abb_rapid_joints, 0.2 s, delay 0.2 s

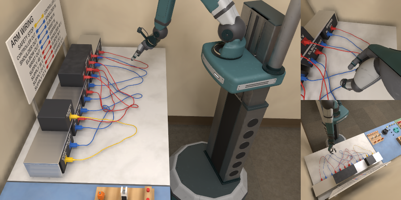R joints 49 40 130 -26 81, 410 -343 986, 70 10 -70, -29 -86 -42, 18, tips 15 24 124, 15 70 126, 6 43 74. Torso joints 795. Base. Camera 696 918 1814, -22 -72 -66, -96 28 1
MoveAbsJ [48.6,40.0,130.0,-25.5,80.9], vmax, fine, tool0;
g_MoveTo 17.9;
Set_thumb [14.9,23.5,124.0];
Set_index [15.1,69.5,125.5];
Set_middle [6.5,43.3,73.9];
Set_torso [795.0];
Set_base [0.0,0.0,0.0];

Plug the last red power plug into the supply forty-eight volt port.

MoveAbsJ [60.6,36.0,136.2,-25.9,70.2], vmax, fine, tool0;
g_MoveTo 17.4;
Set_index [15.0,69.1,125.5];
Set_middle [6.4,43.5,73.6];
